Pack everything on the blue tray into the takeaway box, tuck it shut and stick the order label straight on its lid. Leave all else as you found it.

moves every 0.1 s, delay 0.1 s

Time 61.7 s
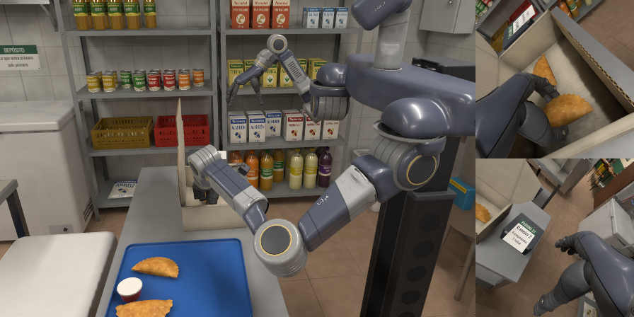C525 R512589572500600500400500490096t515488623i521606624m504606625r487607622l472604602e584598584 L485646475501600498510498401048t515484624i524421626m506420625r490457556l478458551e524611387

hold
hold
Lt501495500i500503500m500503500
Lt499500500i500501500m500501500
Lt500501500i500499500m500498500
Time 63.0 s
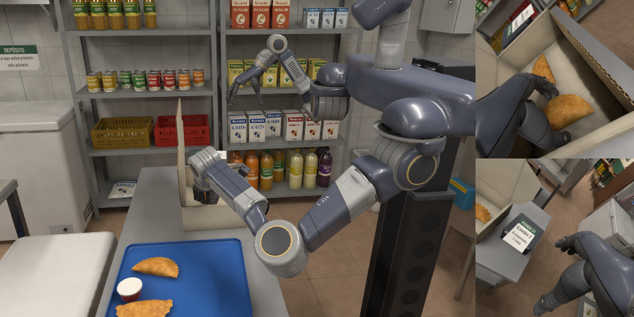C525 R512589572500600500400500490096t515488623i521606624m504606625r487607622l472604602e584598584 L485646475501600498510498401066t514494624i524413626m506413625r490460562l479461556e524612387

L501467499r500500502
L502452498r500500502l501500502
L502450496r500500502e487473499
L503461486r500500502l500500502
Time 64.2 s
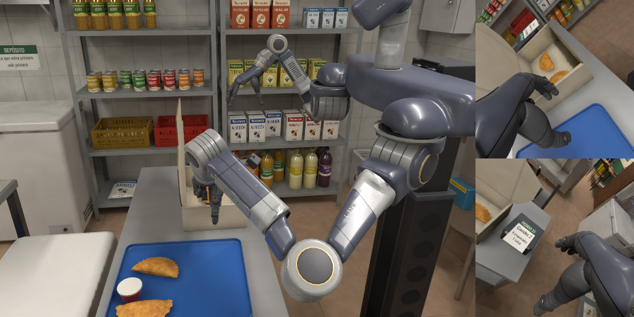C525 R512589572500600500400500490096t515488623i521606624m504606625r487607622l472604602e584598584 L489623438500600498504498400066t514494624i524413626m506413625r490460566l478461559e533606366

L489504462500502500500
L480507470499502500500e500493495
L471509478499502500500e492489501
L463511486500503500500e483488510
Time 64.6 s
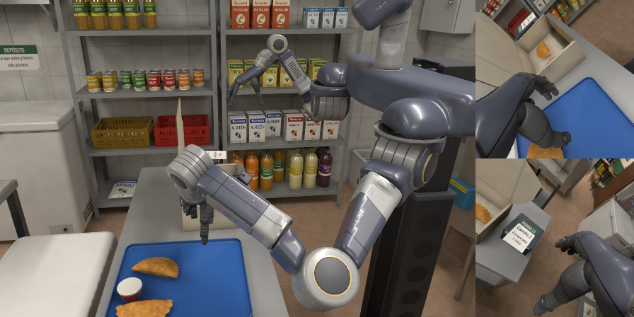C525 R512589572500600500400500490096t515488623i521606624m504606625r487607622l472604602e584598584 L482626423500600498501498400066t514494624i524413626m506413625r490460566l478461559e538606361

L456513491e477486517
L453514494500502500500e473484523
L452514495499502501500e470480528
L463510496499502501500
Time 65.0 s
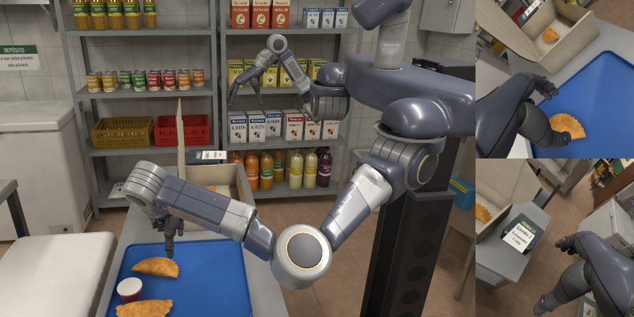C525 R512589572500600500400500490096t515488623i521606624m504606625r487607622l472604602e584598584 L463632419501600498497498400066t514494624i524413626m506413625r490460566l478461559e529600367

L483504498
hold
hold
hold
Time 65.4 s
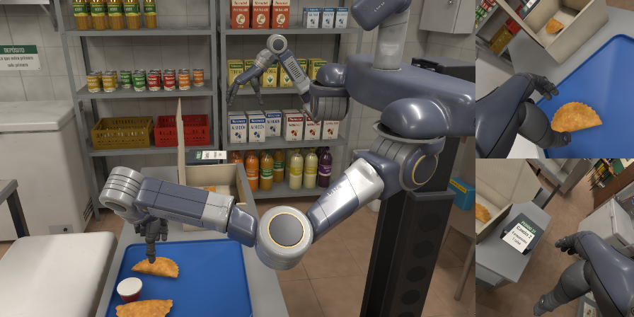C525 R512589572500600500400500490096t515488623i521606624m504606625r487607622l472604602e584598584 L455634419501600497496497400066t514494624i524413626m506413625r490460566l478461559e523596374

L500511500t501504500i500496500m500496500
L500521500
L500523500t500503500
L501520499
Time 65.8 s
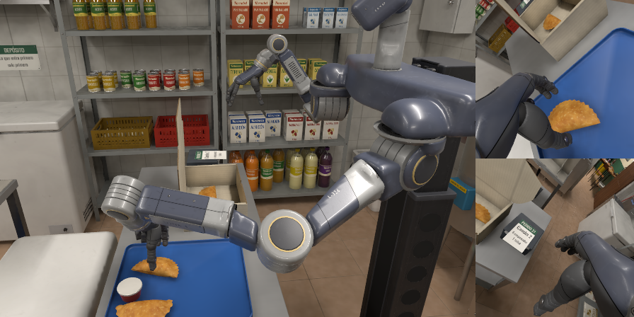C525 R512589572500600500400500490096t515488623i521606624m504606625r487607622l472604602e584598584 L455640419500600497496497400073t515497624i524409626m506409625r490460566l478461559e523598375

L502517499m500499500
L502514499
L501508499
L501503499500499500500
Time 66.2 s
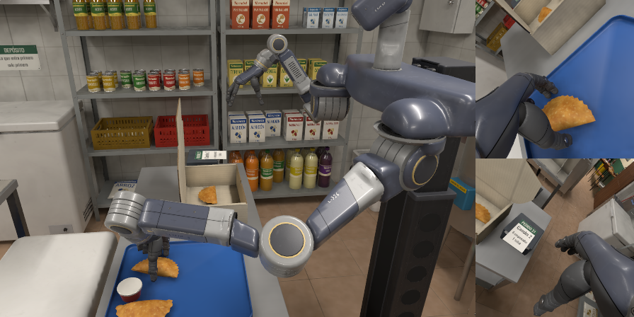C525 R512589572500600500400500490096t515488623i521606624m504606625r487607622l472604602e584598584 L455646419500600497496497400074t515498624i524409626m506409625r490460566l478461559e524601376

L501502499500499500500
hold
Lt500496500i499503500m500504501
Lt500495500m500505501
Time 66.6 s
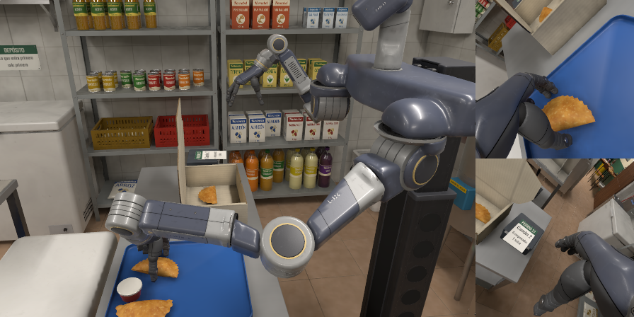C525 R512589572500600500400500490096t515488623i521606624m504606625r487607622l472604602e584598584 L455646419500600498497498400074t515498624i524409626m506409625r490460566l478461559e524602376

Lt500495500i500504500
Lt500495500i500503500m500505500
Lt500496500i500504500m500505500
Lt500496500m500505500
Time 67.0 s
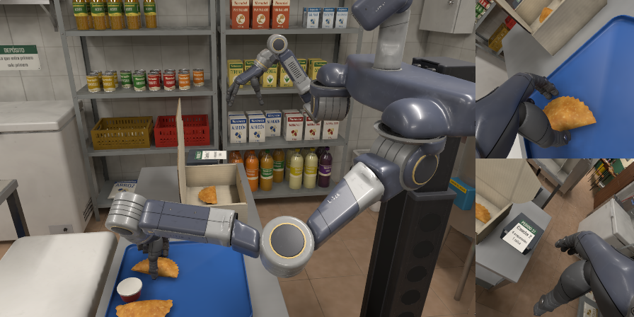C525 R512589572500600500400500490096t515488623i521606624m504606625r487607622l472604602e584598584 L455646419500600498497498400064t515492624i524413626m507412625r490460566l478461559e524602376

Lt500496500i500504500m500505500
Lt500496500i500504500m500505500
Lt500496500i500504500m500505500
Lt500496500i500504500m500505500
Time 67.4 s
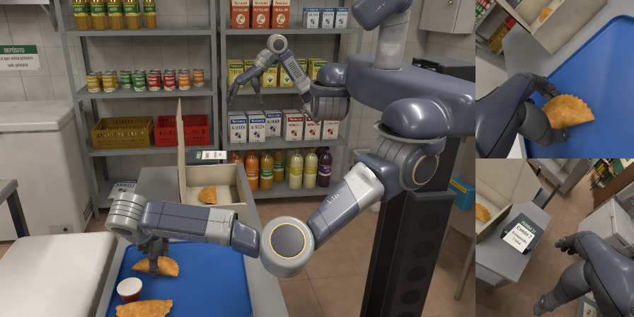C525 R512589572500600500400500490096t515488623i521606624m504606625r487607622l472604602e584598584 L455646419500600498497498400056t515488624i524415626m507417625r490460566l478461559e524602376

Lt500501500i500504500m499500500
Li500504500m500499500
Li500505500
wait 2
Li500505500
hold
Li499500500
Lt500495500i499502500m500502500
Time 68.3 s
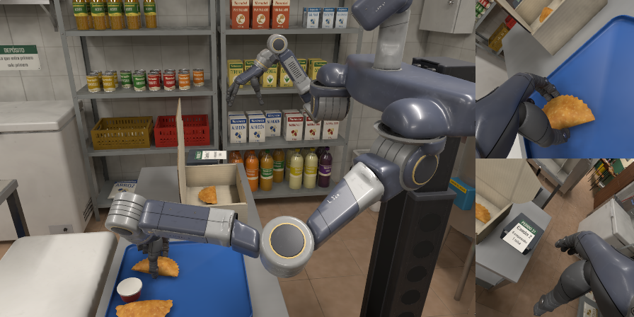C525 R512589572500600500400500490096t515488623i521606624m504606625r487607622l472604602e584598584 L455646419500600498497498400056t515489624i524418626m507417625r490460566l478461559e524602376

Lt500490499i499504499m500504499r500500497l501499498
L501499498t501488499i500506499m500506499
L502486498i500507499r500500497l501500497
L505469499t501489499i500508500m500506500r500500497l500500498e499487492
L517461501i499508500m499506500r500500497l500500498e506490484
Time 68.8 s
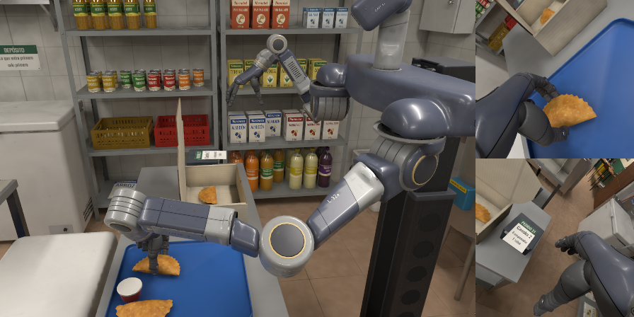C525 R512589572500600500400500490096t515488623i521606624m504606625r487607622l472604602e584598584 L455643419500600498497498400050t515485624i524420625m507420625r490460563l479461557e524601375

L530462502500499500500t500489499r500500497l500500498e513498479
L537466502500498500500m500505499r500500497l501499498e517504478
L540470503500497500500e518506480
L544479506t501488498r500499498l500499498e520510482
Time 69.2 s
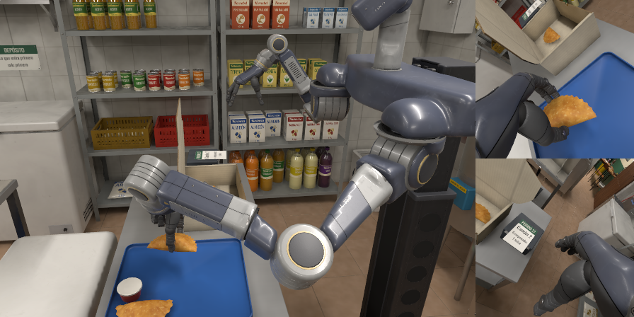C525 R512589572500600500400500490096t515488623i521606624m504606625r487607622l472604602e584598584 L468627420500600497499497400048t515485625i523421625m506421625r490460559l479460554e529599367

L546488510501498499500e520513486
L536495521501498499500e511511495
L522497533500498500500r499499499l500499498
L510499542500498500500
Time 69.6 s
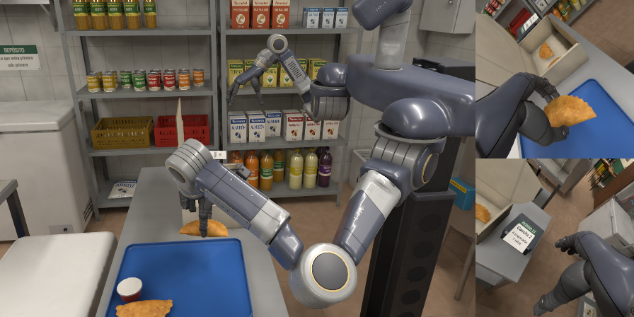C525 R512589572500600500400500490096t515488623i521606624m504606625r487607622l472604602e584598584 L484622427500600498503498400047t515484624i523421625m506421625r490459557l479459552e537604361

L503500546500498499500
L500500549500498499500t500489499r500499499
L499499550500498500500e478493525
L500499551501498501500e479491527
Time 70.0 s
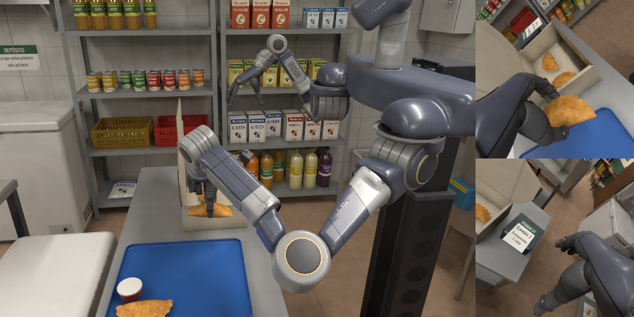C525 R512589572500600500400500490096t515488623i521606624m504606625r487607622l472604602e584598584 L486623448501600497506497400048t515484624i523421625m506421625r490458556l478458551e530604369

L500499551501498501500e480492530
L499499551501498501500e481492533
L499499548501498500500
L500499529
